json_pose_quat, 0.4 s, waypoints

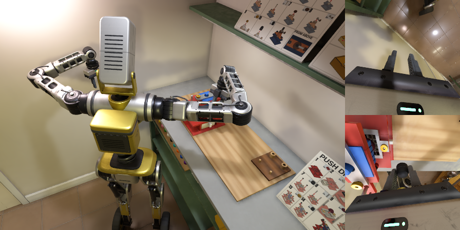R 252 -449 236, -19 16 -97, -68 -73 1, 31. L 389 279 244, -1 0 -100, -87 50 1, 32. Base. Camera -680 -305 987, 74 8 -66, 11 -99 0
{"right": {"position": [0.252, -0.449, 0.236], "rotation": [0.042, -0.923, 0.363, 0.118], "gripper": 0.031}, "left": {"position": [0.389, 0.279, 0.244], "rotation": [0.002, 0.501, -0.866, -0.004], "gripper": 0.032}, "base": [0.000, 0.000, 0.000]}

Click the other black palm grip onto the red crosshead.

{"right": {"position": [0.278, -0.305, 0.282], "rotation": [0.037, -0.953, 0.271, 0.127], "gripper": 0.021}}
